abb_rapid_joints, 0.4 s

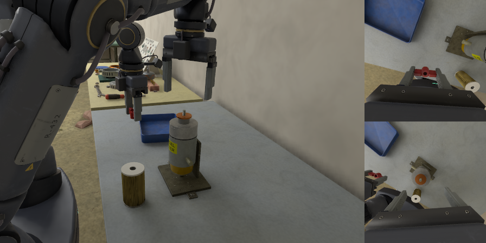R joints -30 37 16 59 -24 100 3, 457 13 266, 0 0 -100, 65 -76 0, 98. L joints -26 4 -9 110 -19 73 36, 357 189 151, 0 0 -100, 22 -98 0, 53. Torso joints 446. Base. Camera 242 -524 429, 33 86 -39, 94 -34 4
T_ROB_R: MoveAbsJ [-30.3,36.5,16.4,58.8,-24.1,100.0,3.2], vmax, fine, tool0;
T_ROB_R: g_MoveTo 98.0;
T_ROB_L: MoveAbsJ [-25.9,4.1,-9.4,109.9,-19.2,72.8,35.8], vmax, fine, tool0;
T_ROB_L: g_MoveTo 52.7;
Set_torso [445.6];
Set_base [0.0,0.0,0.0];

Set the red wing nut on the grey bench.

T_ROB_R: MoveAbsJ [-29.9,39.4,15.8,66.8,-24.4,89.5,6.5], vmax, fine, tool0;
T_ROB_L: MoveAbsJ [-20.7,11.6,-12.6,121.7,-21.8,52.1,33.5], vmax, fine, tool0;
T_ROB_L: g_MoveTo 41.7;
Set_base [0.1,0.0,0.0];
